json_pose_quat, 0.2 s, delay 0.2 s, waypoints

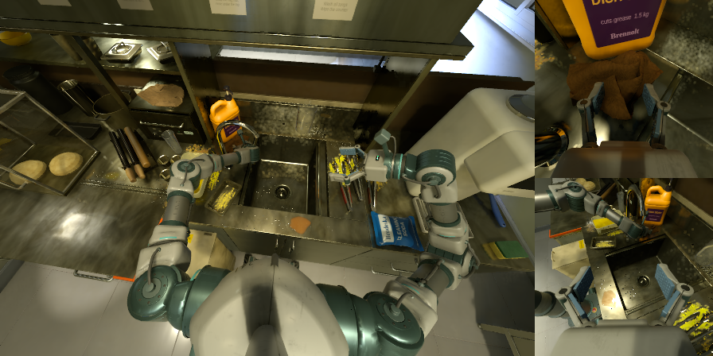R 413 -151 1232, 30 83 -47, 94 -35 -1, 96. L 732 252 897, 68 48 -55, 58 -82 0, 62. Base. Camera 73 7 1666, 51 7 -86, 13 -99 0
{"right": {"position": [0.413, -0.151, 1.232], "rotation": [0.297, -0.704, -0.489, -0.420], "gripper": 0.096}, "left": {"position": [0.732, 0.252, 0.897], "rotation": [0.142, -0.840, -0.266, -0.451], "gripper": 0.062}, "base": [0.000, 0.000, 0.000]}

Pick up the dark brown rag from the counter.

{"right": {"rotation": [0.297, -0.705, -0.488, -0.419]}, "left": {"position": [0.744, 0.273, 0.874], "rotation": [0.150, -0.842, -0.289, -0.431]}}
